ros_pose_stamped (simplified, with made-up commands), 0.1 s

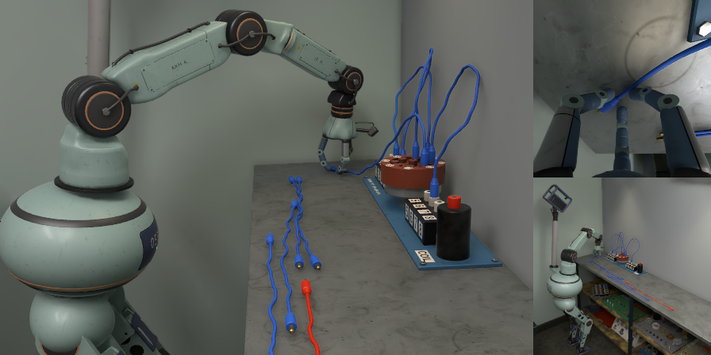R 523 376 19, -10 10 -99, -69 -72 -1, 25, tips 0 -21 146, 17 10 146, -18 10 146. Base. Camera 331 -1282 432, 0 97 -25, 100 -1 -5
pose: {position: {x: 0.5228, y: 0.3763, z: 0.0187}, orientation: {x: -0.926, y: 0.370, z: 0.065, w: 0.030}}
gripper: {position: 0.0250}
thumb: {thumb_x: 0.0000, thumb_y: -0.0208, thumb_z: 0.1462}
index: {index_x: 0.0174, index_y: 0.0100, index_z: 0.1461}
middle: {middle_x: -0.0178, middle_y: 0.0102, middle_z: 0.1462}
base: {forward: 0.0000, left: 0.0000, turn_left: 0.000}

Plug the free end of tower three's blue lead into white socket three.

pose: {position: {x: 0.5220, y: 0.3769, z: 0.0327}, orientation: {x: -0.926, y: 0.370, z: 0.065, w: 0.030}}
gripper: {position: 0.0254}
thumb: {thumb_x: 0.0000, thumb_y: -0.0210, thumb_z: 0.1466}
index: {index_x: 0.0186, index_y: 0.0109, index_z: 0.1466}
middle: {middle_x: -0.0182, middle_y: 0.0100, middle_z: 0.1465}
